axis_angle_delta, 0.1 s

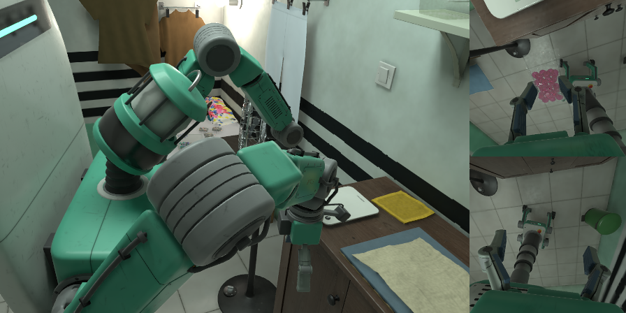R 393 -83 652, 0 0 -100, 0 -100 0, 116. L 436 354 524, 0 0 -100, 23 -97 -1, 38. Base. Camera 212 -667 1232, 7 87 -49, 100 -5 5

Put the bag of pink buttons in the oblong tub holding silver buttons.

right position: -0.1 0.0 0.0; rotation: -0.90 -0.44 0.07 0.1
left position: -0.1 0.0 0.0; rotation: -0.53 -0.85 0.02 0.2; gripper: 3.8
base: -4.9 1.7 -3.0
